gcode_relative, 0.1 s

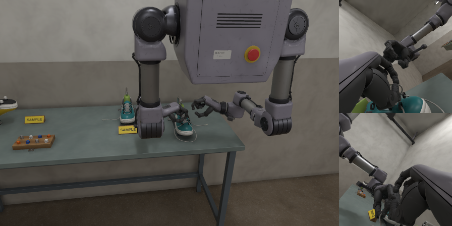R 355 -22 965, 14 85 -51, 15 49 86, 6, tips 16 31 108, 22 62 110, 5 44 74, -11 40 66, -27 38 59. L 375 9 916, 9 -76 -65, -11 64 -76, 0, tips 15 -39 109, 21 -49 110, 5 -44 67, -12 -41 60, -27 -39 54. Base. Camera -737 297 1496, 89 -16 -43, -17 -99 3

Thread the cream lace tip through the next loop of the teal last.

T2 G91 G1 X-1.1 Y1.8 Z-2.8 A2.0 B2.5 C1.2 S0.0
